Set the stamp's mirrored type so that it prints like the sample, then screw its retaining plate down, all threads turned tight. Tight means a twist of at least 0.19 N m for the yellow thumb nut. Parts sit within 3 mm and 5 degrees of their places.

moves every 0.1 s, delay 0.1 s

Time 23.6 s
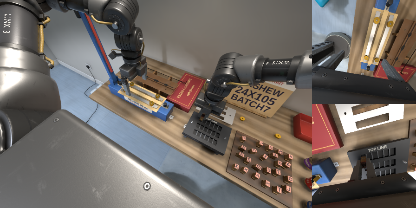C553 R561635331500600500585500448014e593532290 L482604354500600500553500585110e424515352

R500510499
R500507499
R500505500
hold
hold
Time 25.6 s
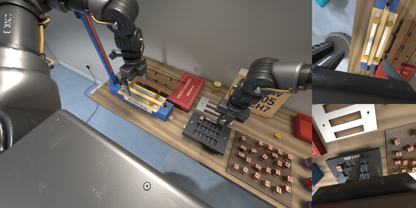C553 R586632320500600500585500448022e617528277 L482604354500600500553500585110e424515352

R548507477
R548508478e534508471
R548511478e534515470
R547511479e531513469
R547511479e529516468
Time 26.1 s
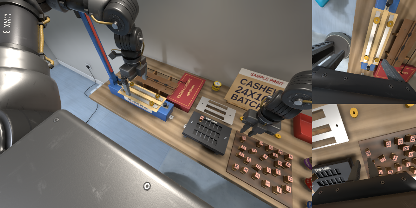C553 R611636309500600500585500448022e635533261 L482604354500600500553500585110e424515352

R548511478
R547511478
R546511479e520515471
R542510481
R535509484
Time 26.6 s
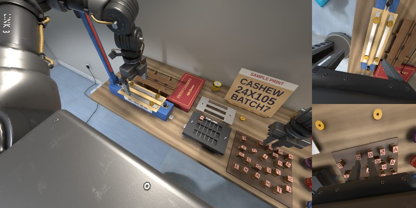C553 R635642298500600500585500448022e646540246 L482604354500600500553500585110e424515352

R525506489
R516504493
R508501497
hold
hold
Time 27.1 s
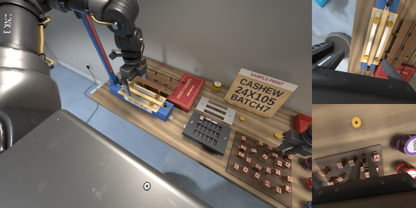C553 R645645294500600500585500448022e648542242 L482604354500600500553500585110e424515352

R500500500
hold
R500505500
R499513500
R499516500
R500512500
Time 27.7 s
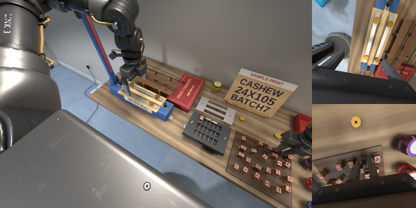C553 R645649294500600500585500448022e648545243 L482604354500600500553500585110e424515352

R500506500
hold
hold
R500500500500501500478
hold
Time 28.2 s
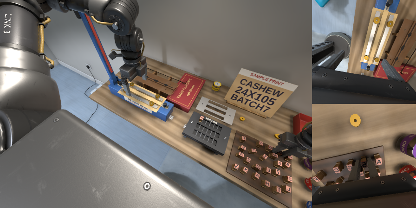C553 R645650294500600500585500447020e648546244 L482604354500600500553500585110e424515352

hold
hold
R500499500
R500497500
R500493500
R500485500
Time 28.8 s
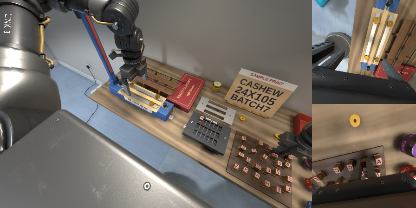C553 R645649294500600500585500447014e648545243 L482604354500600500553500585110e424515352

R499475500
R495462501
R488457504
R473464509e493475507
R458476513
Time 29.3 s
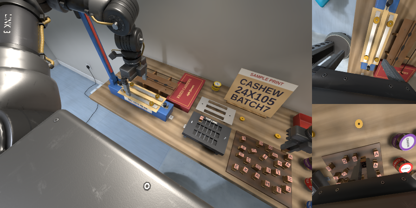C553 R642634295500600501585500447014e647534242 L482604354500600500553500585110e424515353

R449489517
R447497518
R447501517
R447501517
R446501517e476501533
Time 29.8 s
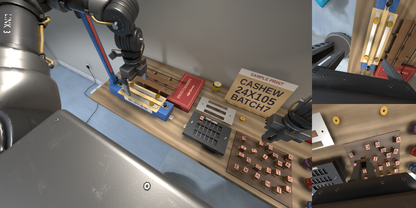C553 R615629304501600500585499447014e639533256 L482604354500600500553500585110e424515352

R446501517500499501500e472500534
R447501518
R447501518
R447501518
R447500517
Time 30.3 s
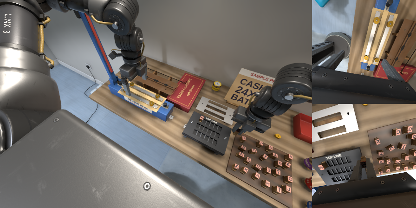C553 R585630314500600500585500448014e622534274 L482604354500600500553500585110e424515352

R446500517
R447501517e459502527
R454501515
R463500512
R474500508
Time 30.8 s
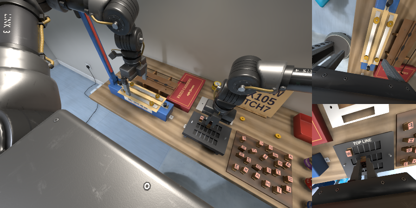C553 R560630321500600500585500448014e603535286 L482604354500600500553500585110e425514352

R484500505
R492500502
hold
hold
hold
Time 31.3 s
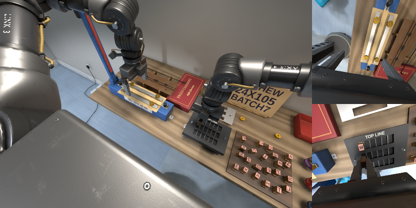C553 R555630323500600500585500448014e599536288 L482604354500600500553500585110e424514352

hold
R501507500
R501513499
R500515499
R500512500
R500510500
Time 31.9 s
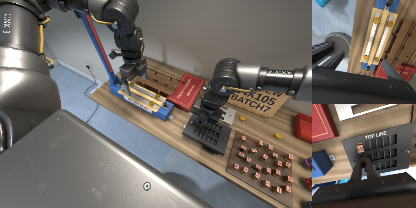C553 R555635323500600500585500448014e599540289 L482604354500600500553500585110e424514352

R500508500
R500506500
R501504500
hold
hold
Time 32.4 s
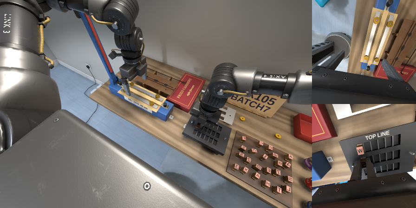C553 R556638323500600500585500448014e599542289 L482604354500600500553500585110e424514352

hold
R500501499500500500510
R500501499500500500508
hold
R500500500
R500495500
R500488500
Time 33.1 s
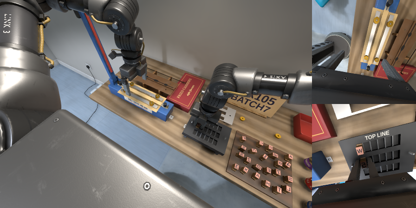C553 R555638323500600500585500448022e599542289 L482604354500600500553500585110e424514352

R506483496500502500505
R516481489500506499500
R529486481500513500500
R540495474500521500500e541495477
R548502469500526500500e547499471
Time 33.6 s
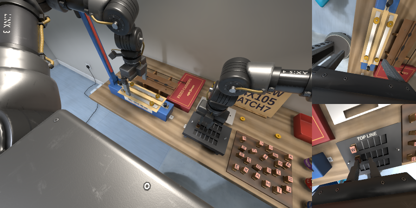C553 R566631316500600500575500433027e611537283 L482604354500600500553500585110e425514352

R550504467500528500500
R549505467500529500500
R548506468499529500500
R548508468499529500500
R548511468500529500500
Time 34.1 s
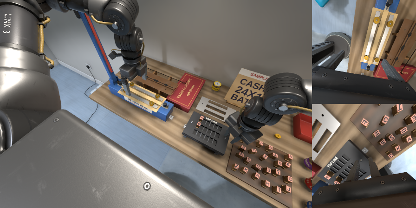C553 R592634299500600500532500405027e634540264 L482604354500600500553500585110e424515352

R548512468500528500500e532508457
R548512468500528500500e529508455
R547512469500528500500e526509454
R548513468499529500500e524508453
R545512470499527500500
